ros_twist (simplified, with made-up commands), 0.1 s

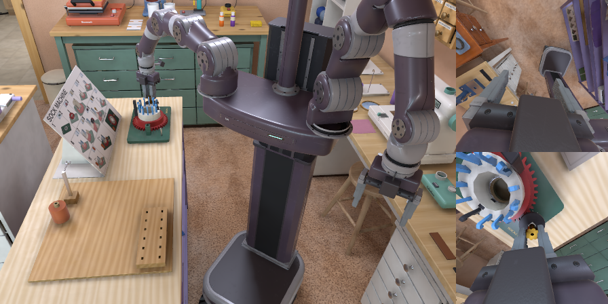R -130 -685 917, 0 -1 -100, 11 -99 1, 25. L 271 388 1154, 0 0 -100, 0 -100 0, 94. Base. Camera 924 372 1738, -68 -40 -62, -53 85 3

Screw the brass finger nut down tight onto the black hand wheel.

right_twist: {linear: {x: 0.000, y: 0.000, z: 0.000}, angular: {x: 0.02, y: 0.02, z: -2.07}}
right_gripper: {position: 0.000}
left_twist: {linear: {x: 0.000, y: 0.000, z: 0.000}, angular: {x: 0.00, y: 0.00, z: 0.00}}
left_gripper: {position: 0.094}
cmd_vel: {linear: {x: 0.000, y: 0.000}, angular: {z: 0.00}}
